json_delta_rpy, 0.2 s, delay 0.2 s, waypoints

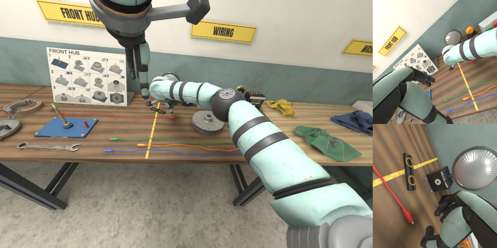R 728 -244 70, -14 -33 -93, 93 -36 -1, 13, tips 14 21 91, 14 58 92, 5 37 62. L 463 -68 354, 0 0 -100, -100 0 0, 81, tips 13 10 103, 18 -89 104, 3 -90 105. Base. Head -25 29. Camera 196 -40 470, 66 -37 -65, -42 -90 10

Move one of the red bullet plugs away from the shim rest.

{"right": {"position": {"x": 10.1, "y": 4.6, "z": -32.0}, "rotation": {"roll": -0.6, "pitch": -0.5, "yaw": -0.4}, "thumb": {"thumb_x": 0.0, "thumb_y": -0.3, "thumb_z": -0.1}, "index": {"index_x": -0.6, "index_y": 0.1, "index_z": 0.1}, "middle": {"middle_x": 0.0, "middle_y": 0.4, "middle_z": -0.3}}, "left": {"position": {"x": -0.6, "y": -0.2, "z": 0.1}, "rotation": {"roll": -0.1, "pitch": 0.0, "yaw": 0.0}}}
